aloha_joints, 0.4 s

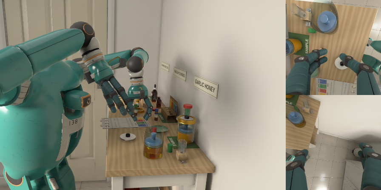R joints 83 81 -34 130 -89 100 -60, 414 -245 275, 49 0 -87, 54 -79 30, 126, tips 0 -75 145, 12 73 147, -12 73 147. L joints 105 55 -78 117 -85 82 -69, 409 76 142, 15 -4 -99, -89 -43 -12, 31, tips 0 24 145, 12 -24 147, -12 -23 146. Torso joints 476. Base. Camera 608 -835 466, -20 95 -23, 98 22 4
[1.838, 0.953, -1.358, 2.039, -1.488, 1.430, -1.211, 0.24, 0.000, 0.024, 0.145, 0.012, -0.024, 0.147, -0.012, -0.023, 0.146, 1.455, 1.419, -0.593, 2.264, -1.562, 1.741, -1.051, 1.00, 0.000, -0.075, 0.145, 0.012, 0.073, 0.147, -0.012, 0.073, 0.147, 0.476, 0.000, 0.000, 0.000]

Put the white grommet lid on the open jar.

[1.740, 1.115, -1.395, 2.256, -1.449, 1.426, -1.100, 0.25, 0.000, 0.024, 0.145, 0.012, -0.024, 0.147, -0.012, -0.023, 0.146, 1.456, 1.420, -0.593, 2.264, -1.562, 1.743, -1.050, 1.00, 0.000, -0.075, 0.145, 0.012, 0.074, 0.147, -0.012, 0.074, 0.147, 0.476, 0.000, 0.000, 0.000]
